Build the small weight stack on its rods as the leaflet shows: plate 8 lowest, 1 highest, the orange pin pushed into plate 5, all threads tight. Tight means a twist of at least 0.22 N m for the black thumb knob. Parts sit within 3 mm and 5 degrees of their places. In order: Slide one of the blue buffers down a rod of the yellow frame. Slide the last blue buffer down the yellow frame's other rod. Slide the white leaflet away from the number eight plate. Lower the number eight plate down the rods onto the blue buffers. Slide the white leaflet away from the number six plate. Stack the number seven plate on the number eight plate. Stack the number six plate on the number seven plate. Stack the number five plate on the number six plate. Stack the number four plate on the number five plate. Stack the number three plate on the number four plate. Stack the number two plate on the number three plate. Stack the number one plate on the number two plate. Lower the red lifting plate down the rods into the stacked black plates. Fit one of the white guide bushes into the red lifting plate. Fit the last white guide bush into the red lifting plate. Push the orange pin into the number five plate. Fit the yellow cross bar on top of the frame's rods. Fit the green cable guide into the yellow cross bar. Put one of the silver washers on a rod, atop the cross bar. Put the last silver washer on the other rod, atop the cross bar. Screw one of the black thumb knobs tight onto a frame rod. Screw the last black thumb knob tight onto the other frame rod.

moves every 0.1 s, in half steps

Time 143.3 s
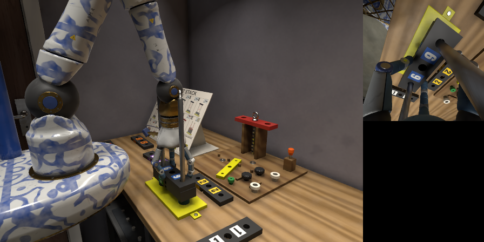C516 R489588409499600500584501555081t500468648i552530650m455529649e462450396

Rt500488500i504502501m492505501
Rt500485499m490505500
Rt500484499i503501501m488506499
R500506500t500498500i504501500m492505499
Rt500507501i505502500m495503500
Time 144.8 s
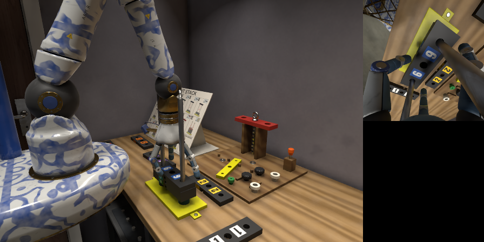C516 R488584408499600499584501555121t500463646i573542646m427542646e458448395

R498410499t500502499
R500388500
R500376500
R500372500
R500374500
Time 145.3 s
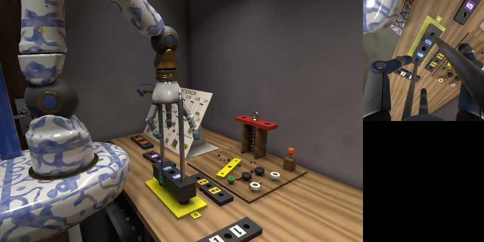C516 R488552408500600499584500555120t500465646i573542646m427542646e432440385

R502384504
R509400508
R530432523
R553464539501498503500
R579492559
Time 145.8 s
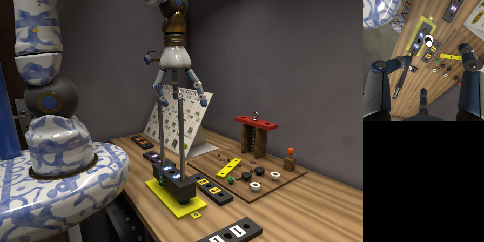C516 R496533414499600499583501555120t500465646i573542646m427542646e426440383

R592508572500498500500
R587526581501496498500
R568540588501496498500
R529560590501496498500
R492576586502496497500
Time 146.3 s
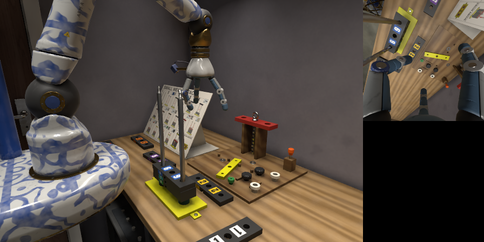C516 R512544436498600499582502557120t500465646i573542646m427542646e451445395

R456584576502496497500
R436586567
R425586558504496498500
R420586554
R418586553e512520542
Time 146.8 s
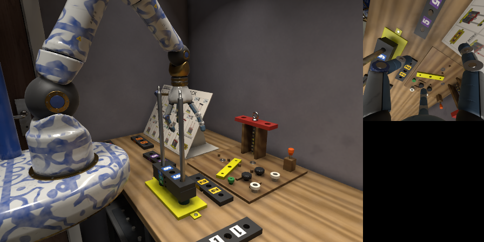C516 R494567453500600500580500560120t500465646i573542646m427542646e455450406

R421584553501498498500
R422580551501496498500
R423576549502496501500
R435566542
R450552533
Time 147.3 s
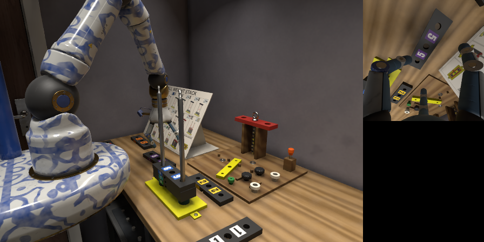C516 R475587465500600500579501561120t500465646i573542646m427542646e456457421

R465536523503498499500
R478522513
R491510504
R499502502500500500500
hold
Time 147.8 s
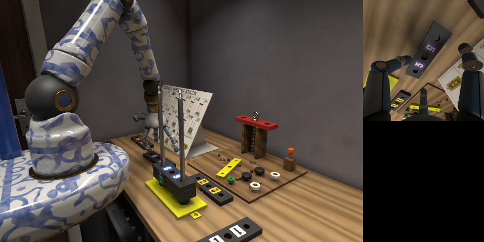C516 R471592468500600500579500562120t500465646i573542646m427542646e455460427

hold
Rt500490502
Rt500477502i499500500m501499500
Rt500471502m501499501
Rt500469500i499499500
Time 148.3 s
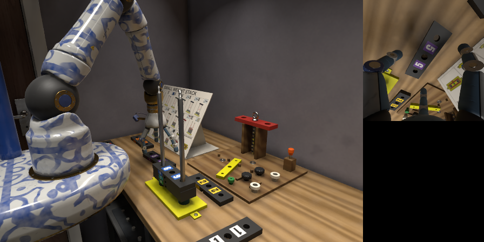C516 R471592468500600500578500562136t500438648i572541646m428542646e455460427

Rt500480500m501499501
Rt500489499i499500500
Rt500495499
Rt500495499
Rt500496499
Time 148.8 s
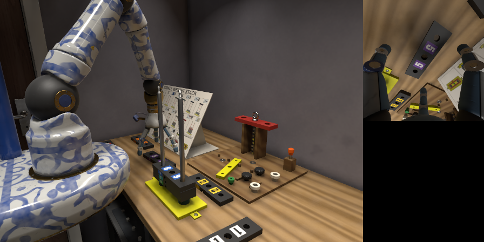C516 R471592468500600500578500562142t500419647i571541646m429541647e455460427

Rt500501499i502501499m498501499
Rt500508502
Rt500518505
Rt500519505
hold
Rt500508501
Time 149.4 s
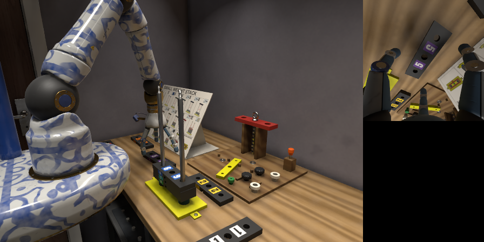C516 R471592468500600500578500562136t500439652i572542645m427542646e455460427

Rt500505500
Rt500504500
Rt500504499
Rt500504499
Rt500505499
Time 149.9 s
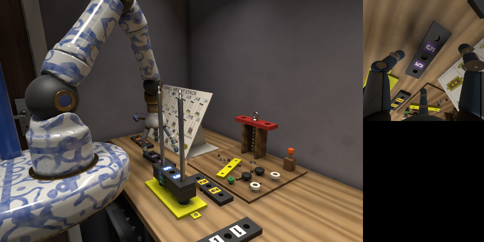C516 R471592468500600500578500562131t500448651i572542645m427542646e455460427

Rt500506499
Rt500506499
Rt500505499
R498510499t500505498
R497522501t500505498
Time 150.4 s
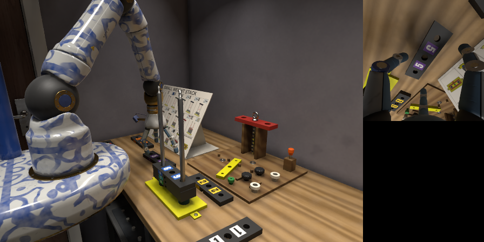C516 R471593468500600500579500562125t500457649i572542645m427542646e456461427

R497536501t500505498
R499546502t500505498
R499546502t500505498
R500538500t500505497
R498528499
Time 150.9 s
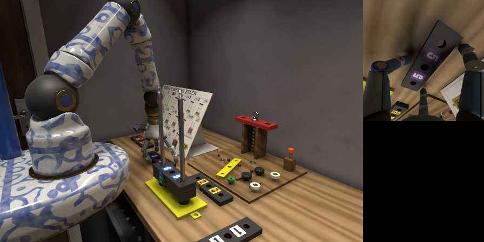C516 R471604468500600500579500562119t500465645i572542645m427542646e458468434

R500518500t500502499
hold
R500502500t500499501
Rt500501500
Rt500503499
Rt500502500i496498501m501499500
Rt500499500i490494503m507496502
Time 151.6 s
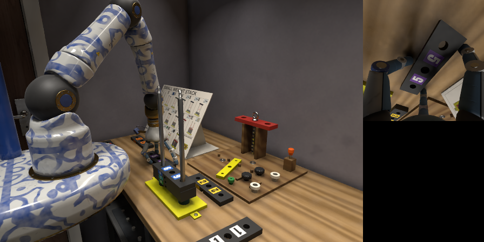C516 R470606468500600500579500562115t500468644i570541646m428541646e459469435

Rt500498501i484491505m516491506
Rt500503501i484491504m516491505
Rt500505505i484491504m516491504
Rt500513500i484491503m516492504
Rt500524488i485490502m517492503
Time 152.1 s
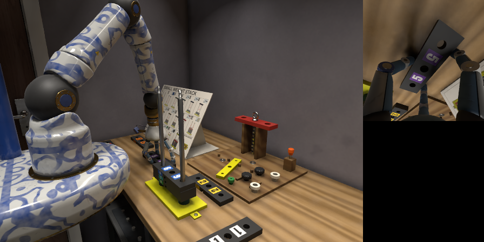C516 R470605468500600501579499562093t500471648i556535650m441536650e458469435

Rt500525487i486488502m516490502
Ri486486502m515488503
Rt500520491i486484502
Rm514486503
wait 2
Rt500497501i510502497m494500496
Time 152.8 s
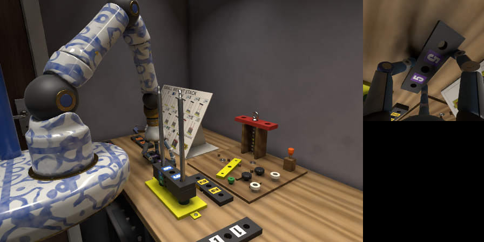C516 R470605468501600501579498562092t500474645i556536650m442537650e457469435

hold
Rm495499497
Rt500499501m500497499
Rm503496500
hold
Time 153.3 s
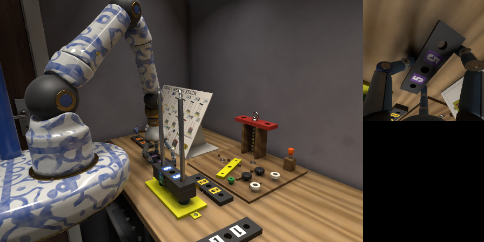C516 R470605468500600500578500562101t500471646i566538647m439537646e459469435

Rm504496500
hold
Rm504496500
Rm505495500
hold
Rm505494501
Rm505494501
hold
Rt500499500m505494501
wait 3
Ri499500500m501496501
Rt500509497i486492503m514489501
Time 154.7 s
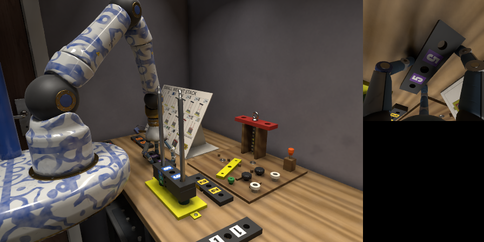C516 R471605469500600500578500562098t500471646i565537647m444535646e459469435

Rt500518493i471484503m528481499
Rt500524489i464479501m537475495
Rt500525489m530476496
Rt500530487i473478498m519475496
Ri479477497m509475496
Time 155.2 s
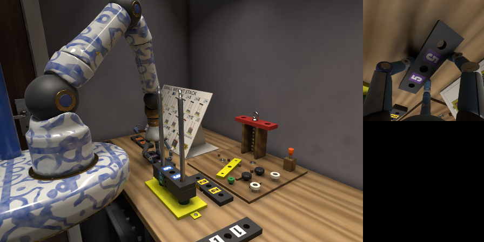C516 R470605469500600502578499562073t500471646i547534649m466532646e459469435

Rt500528488i482476498m508473496
Ri487475498m508472496
Ri488475498m507471496
Ri489474498m505471496
Ri491474498m504471496
hold
R499506495i493474498m502470496
hold
Ri495473498m500469496
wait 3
Ri495472498m500471496
hold
hold
R499504495
R499502495
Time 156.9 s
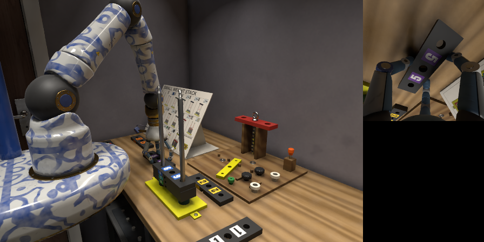C516 R471605469500600502579499562073t500469647i547532649m464530647e459469435

R498498496
R498494496
R498488496
R499482497
R500474500
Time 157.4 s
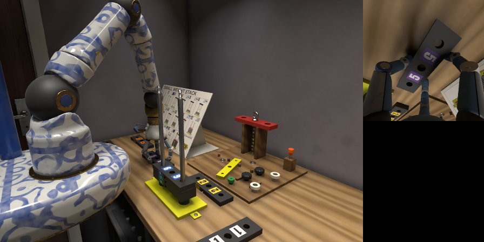C516 R471604468500600501579500562072t500466648i545529649m463526647e458468434

R500468500
R500470500
Rt500534485i497475498m500475497
hold
R500494500
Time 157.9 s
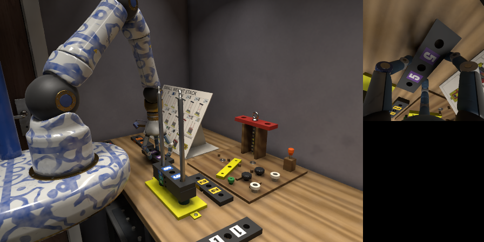C516 R471599468500600500578500562073t500466648i545529649m463526647e457465432

R501492498
R505482496
R512470491
R525448485500502500500
R536428480
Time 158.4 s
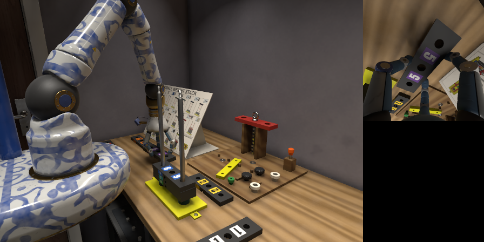C516 R473594467500600500579500562072t500466648i545529649m463526647e457462427

R545410476500504500500
R552402473
R555396470499504502500
R554396469
R550396467498504499500
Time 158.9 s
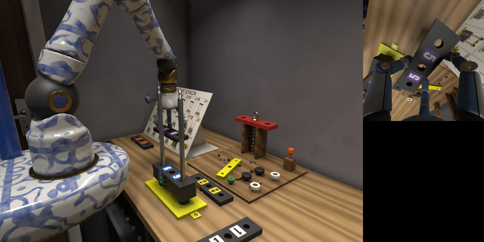C516 R487569460500600501581500559072t500466648i545529649m463526647e454451410

R544398462
R540396454500504500500
R534396448
R525400440497504501500
R517404433497504501500
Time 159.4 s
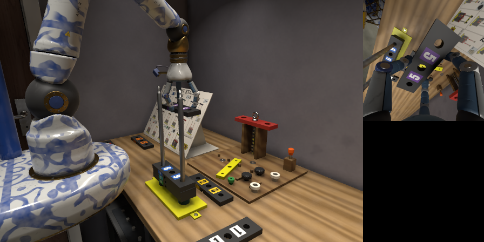C516 R497543447500600501582500557072t500466648i545529649m463526647e444444396

R510408426
R501410421500502500500
R494418421498504499500
R489428426497504501500
R490440435
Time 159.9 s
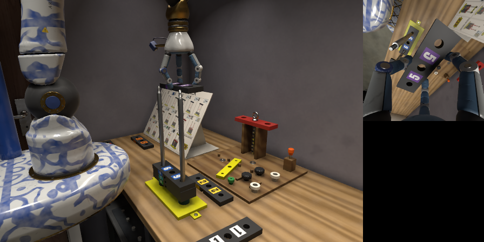C516 R497522427500600501584499554072t500466648i545529649m463526647e429440385

R493452449499502502500
R495466466
R498476480
R499486490
hold
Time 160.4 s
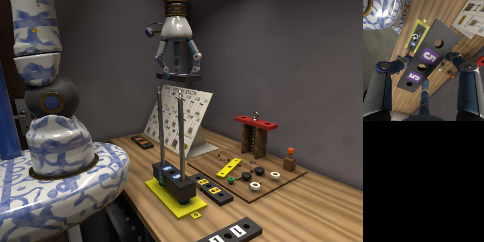C516 R496515418500600501584500554072t500466648i545529649m463526647e424440382

hold
hold
hold
R495494490
R486496480
R477496465499498502500
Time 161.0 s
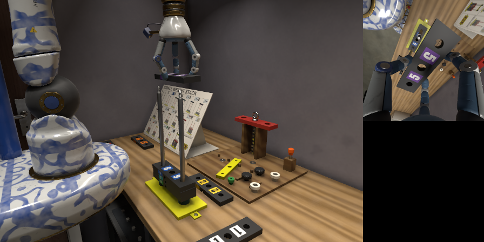C516 R494515416499600500584500554072t500466648i545529649m463526647e422440381

R472498457498496503500
R477506465498496503500
R485516479
R494522491
R498524496499500502500
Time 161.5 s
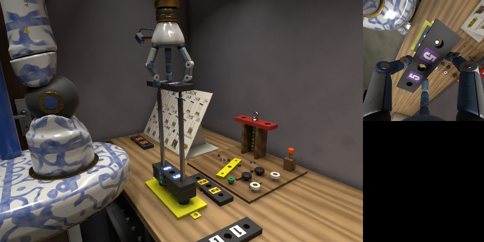C516 R490520409498600499583502556072t500466648i545529649m463526647e417440379

R499522497
R500518500
R502510501
R502506501
R501500498
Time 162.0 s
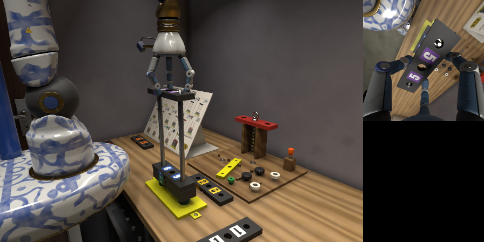C516 R490525409497600499583503556072t500466648i545529649m463526647e419440380

R499498497
R497496498
R496496500
R497496501
R501498503
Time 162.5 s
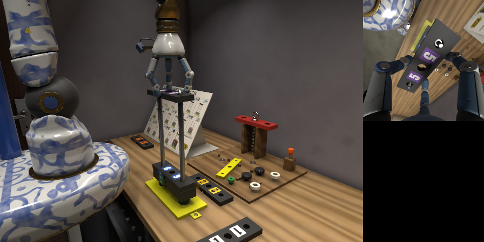C516 R489526409497600499583503556072t500466648i545529649m463526647e419440379

R501500503
R500502500
hold
hold
hold
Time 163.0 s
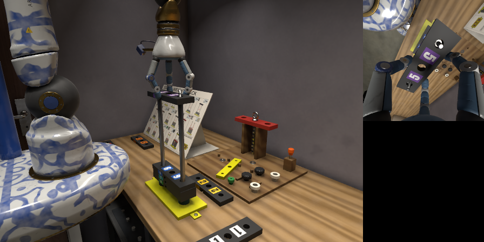C516 R490527409497600499583503556072t500466648i545529649m463526647e420440380

R500506500
R501524498
R501552498
R500574500
R499592502
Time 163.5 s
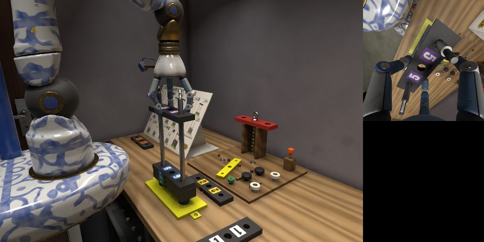C516 R490541409497600499583503556072t500466648i545529649m463526647e424440382

R498600499
R498606499
R498604499
R498600499
R498590499
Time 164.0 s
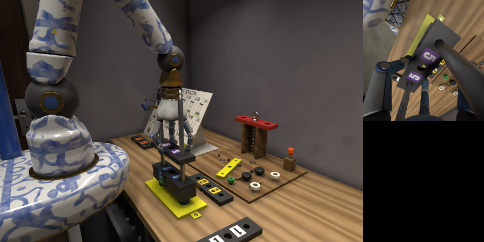C516 R490570409496600499583503556073t500466648i546529649m463526647e444443390

R498572499
R498554499
R500534500
R500522500
R500514500
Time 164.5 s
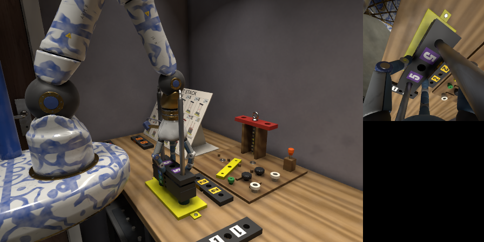C516 R490583409497600499583503556073t500466648i546529649m463526647e457448395

R498508499498500499500
R500502500t500535484i496476497
hold
hold
Rt500513496i503495501m496492500
Rt500488500i506504501m488507501
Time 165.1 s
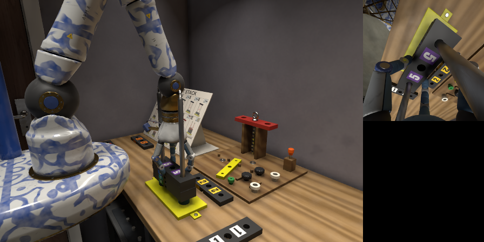C516 R490584409497600499583503556075t500465648i546530649m462527647e458449396

Rt500485499i508504500m485509499
Rt500485499i510505500m485509499
R498504499t500497499i508504499m489507499
Rt500507500i509504499m493502501
Rt500510500i510504498m494500501
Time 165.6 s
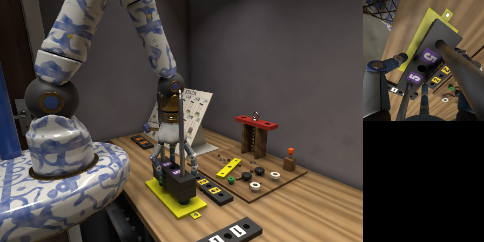C516 R489585409497600499583503556105t500456647i560536649m443537648e459449396

Ri509504498m494500500
Rt500504500i508504498m493501500
Rt500502499i507503498m494502499
Ri506503498m494502499
Rm495503499
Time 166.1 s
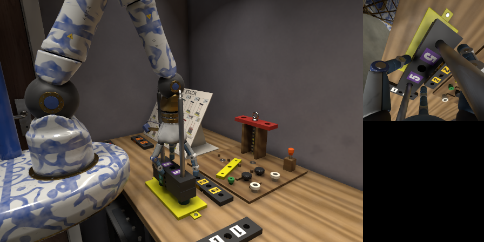C516 R489585409497600499583503556116t500462646i572542646m433539647e459449396

R500496500m495502499
R497484498m495502499
R493468496t500501500m496502499
R493438496
R497408498
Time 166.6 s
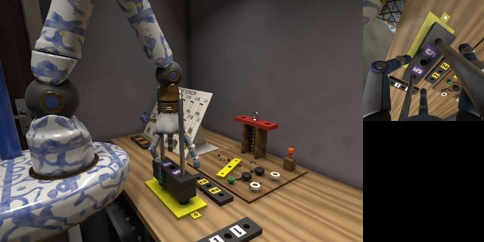C516 R488575408498600499583503556121t500463646i573542646m427542646e451445393

R498388499502500501500t500501500
R500376500t500501499
R501372503
R500372504
R491376511t500501500
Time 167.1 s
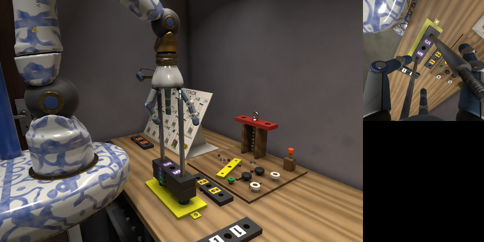C516 R488542409498600500583502556120t500464645i573542646m427542645e426440382

R483378520
R471388536
R464402548
R464420548
R469436540e481502500
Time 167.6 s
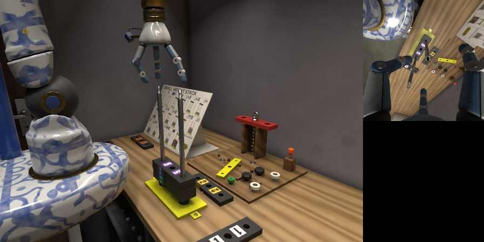C516 R480516419498600499583502556119t500465646i573542646m427542645e413440377

R478456529
R487474518
R495488509
hold
hold
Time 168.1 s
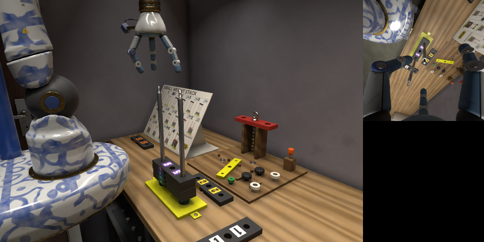C516 R477511422497600499583503556119t500465646i573542646m427542645e412441377

R500500500
hold
R501502505
R505508522
R511518544503502499500
R511530570e552494518
